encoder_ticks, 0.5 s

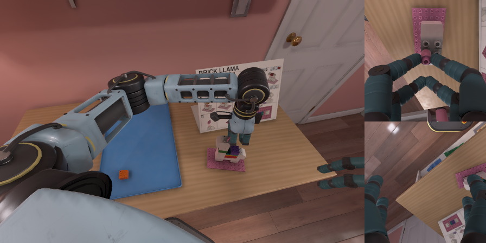R joints 99 70 -79 129 105 -103 -29, 357 -240 320, 0 0 -100, 0 100 0, 112, tips 19 -66 131, 19 66 131, -19 66 131, -19 -66 131. L joints 72 21 -75 97 -106 95 94, 454 9 192, 4 -9 -99, 93 37 0, 9, tips 19 14 130, 19 -12 130, -19 -4 128, -19 6 128. Torso joints 731. Base. Camera 119 35 644, 54 30 -79, 48 -88 0
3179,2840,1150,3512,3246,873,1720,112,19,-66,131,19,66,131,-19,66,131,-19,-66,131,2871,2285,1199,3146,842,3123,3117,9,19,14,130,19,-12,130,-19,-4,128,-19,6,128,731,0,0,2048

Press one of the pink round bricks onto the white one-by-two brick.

3178,2838,1149,3508,3245,872,1718,112,19,-66,131,19,66,131,-19,66,131,-19,-66,131,2861,2284,1191,3140,832,3110,3111,0,19,-10,117,19,23,106,-19,24,107,-19,-24,106,731,0,0,2048
